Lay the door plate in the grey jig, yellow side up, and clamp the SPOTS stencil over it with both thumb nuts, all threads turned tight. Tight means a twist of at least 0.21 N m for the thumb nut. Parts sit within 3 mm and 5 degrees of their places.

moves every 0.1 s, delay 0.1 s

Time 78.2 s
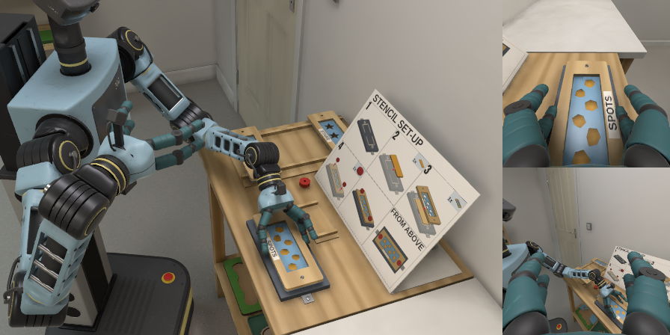C541 R462620420538507592592502462112t519434631i519566631m481566631r481434631e407683381 L520725450527555421405501468106t519561631i519439631m481449634r481552633e454709549

hold
hold
hold
hold
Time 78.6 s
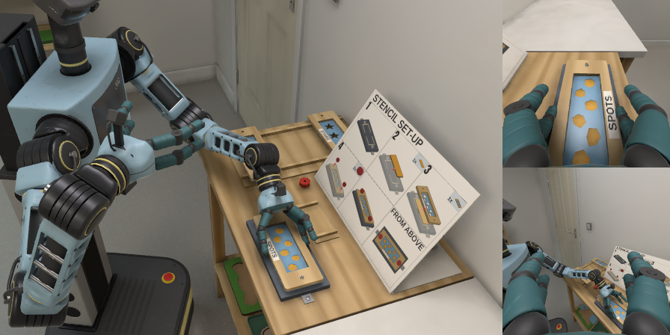C541 R462620420538507592592502462112t519434631i519566631m481566631r481434631e407683381 L520725450527555421405501468106t519561631i519439631m481449634r481552633e454709549

hold
Lm500509501r500491501
Lm500499500r500501500
Lt500502500i500498500m500498500r500502500
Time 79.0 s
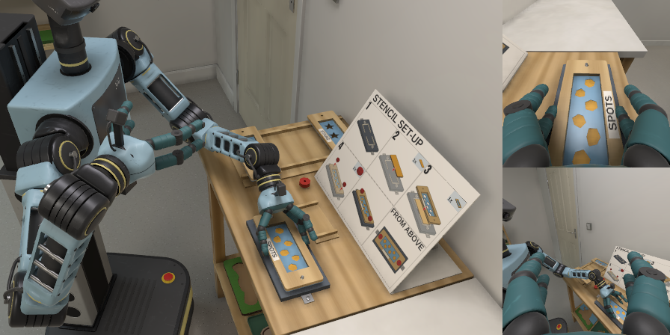C541 R462620420538507592592502462112t519434631i519566631m481566631r481434631e407683381 L520725450527555421405501468106t519561631i519439631m481448633r481552633e454709549

Lt500503500i500497500m500497501r500503501
hold
Lm500497500r500503500
Lm500495499r500505499
Lm500493498r500506498
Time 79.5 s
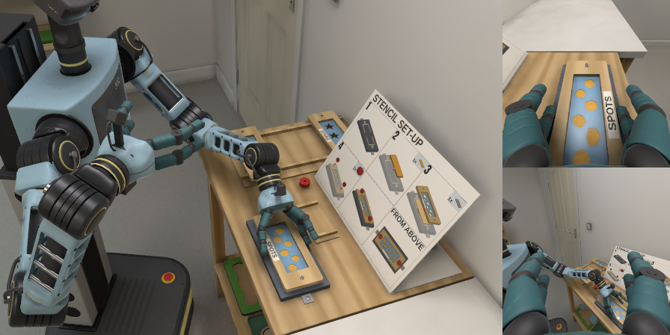C541 R462620420538507592592502462112t519434631i519566631m481566631r481434631e407683381 L520725450527555421405501468112t519564631i519436631m481444634r481556634e454709549

Lm500494498r500506498
Lm500495498
Lr500503499
Lr500502499
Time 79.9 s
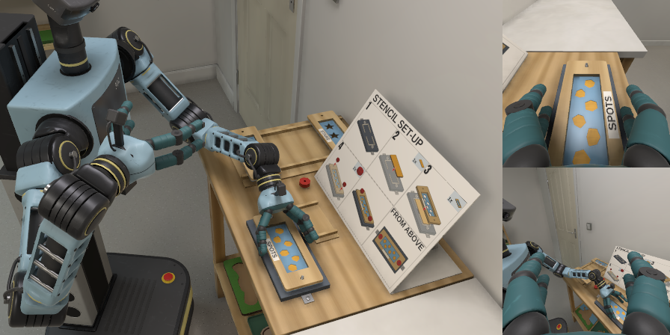C541 R462620420538507592592502462112t519434631i519566631m481566631r481434631e407683381 L520725450527555421405501468112t519564631i519436631m481437632r481563632e454709549

L499498502t500494500i500506500m500505499r500496499
L500487504501500501500t500488500i500512500m500511500r500489500
L502475510503499502500t500489500i500511500m500511500r500489500
L506470525509496507500t500489500i500511500m500511500r500489500e515487504
